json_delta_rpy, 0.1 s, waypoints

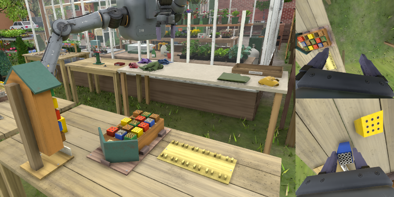R 179 -756 99, 0 0 -100, -17 99 0, 48. L 318 -40 527, 0 0 -100, 0 100 0, 94. Base. Camera 1340 -817 657, -79 48 -38, 54 84 -5

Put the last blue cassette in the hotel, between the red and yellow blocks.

{"right": {"position": {"x": 0.3, "y": -0.2, "z": -13.0}, "rotation": {"roll": 0.1, "pitch": -0.1, "yaw": 0.1}, "grip": 0.72}, "left": {"position": {"x": 0.1, "y": -1.1, "z": 0.0}}, "base": {"forward": -0.2, "left": -0.4, "turn_left": 0.0}}
